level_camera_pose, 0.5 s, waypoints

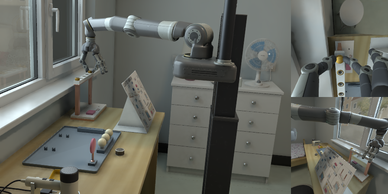R -335 396 2204, 0 100 1, 97 0 -23, 18, tips 0 -21 175, 30 96 176, 0 20 178, -30 95 177. Base. Camera 653, 1 25 97, 100 -5 0
R416599801500600501597500477018t500500500i500500500m500500500r500500500 B500500500

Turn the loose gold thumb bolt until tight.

R416599800500600500593500464002t500519492m500467484
